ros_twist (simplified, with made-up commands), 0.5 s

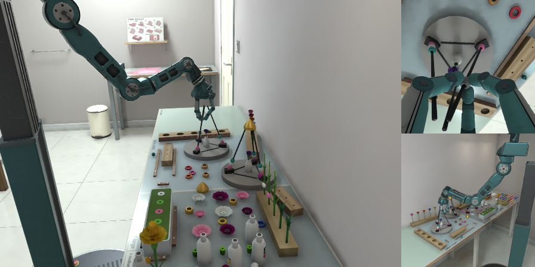R 588 52 181, -3 1 -100, -93 37 3, 11, tips 0 -16 153, 8 4 152, -15 8 154. Base. Camera 115 -1187 620, 33 87 -36, 93 -36 -3

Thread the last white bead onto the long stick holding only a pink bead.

twist: {linear: {x: -0.028, y: -0.020, z: -0.086}, angular: {x: 0.23, y: -0.27, z: 0.04}}
gripper: {position: 0.010}
thumb: {thumb_x: 0.000, thumb_y: -0.008, thumb_z: 0.004}
index: {index_x: 0.010, index_y: 0.006, index_z: 0.003}
middle: {middle_x: -0.010, middle_y: 0.005, middle_z: 0.002}
cmd_vel: {linear: {x: 0.000, y: 0.000}, angular: {z: 0.000}}
